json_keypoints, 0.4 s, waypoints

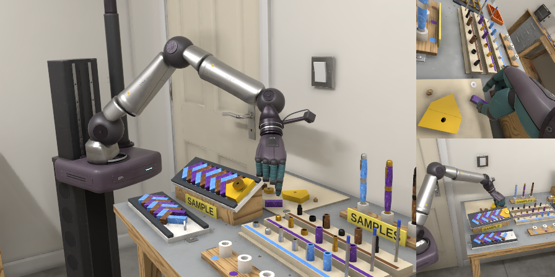R 673 69 916, 0 0 -100, 55 -84 0, 13, tips 15 27 124, 15 67 125, 7 43 74, -10 40 66, -22 39 60. Base. Camera 1246 -856 1295, -64 74 -22, 76 65 -4
{"arm": {"points": [673.6, 69.7, 1035.9, 664.4, 83.3, 915.9, 682.5, 55.5, 916.0], "thumb": [15.2, 27.0, 124.1], "index": [15.3, 66.9, 125.2], "middle": [6.7, 43.4, 74.3], "ring": [-10.0, 40.4, 65.9], "little": [-21.6, 39.3, 59.8]}, "base": [0.0, 0.0, 0.000]}

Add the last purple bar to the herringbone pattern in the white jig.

{"arm": {"points": [674.1, 70.6, 1020.2, 665.2, 84.2, 900.2, 683.2, 56.6, 900.3], "thumb": [15.3, 26.8, 124.1], "index": [15.3, 66.7, 125.1], "middle": [6.7, 43.5, 74.5], "little": [-21.4, 39.3, 60.0]}, "base": [-0.1, -0.2, 0.000]}
